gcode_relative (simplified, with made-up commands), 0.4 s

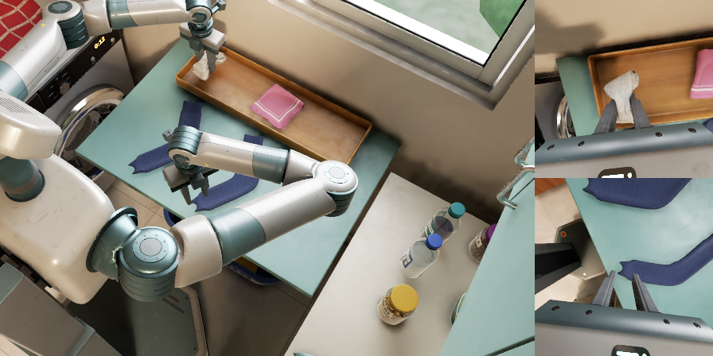R 359 -112 929, 1 -1 -100, 88 -48 2, 39. L 747 122 919, 8 0 -100, 1 -100 0, 27. Base. Camera -98 -544 2205, 42 21 -88, 53 -85 5

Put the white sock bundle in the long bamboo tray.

T2 G91 G1 X1.4 Y-0.6 Z-24.3 A0.0 B0.0 C0.0 S67.1
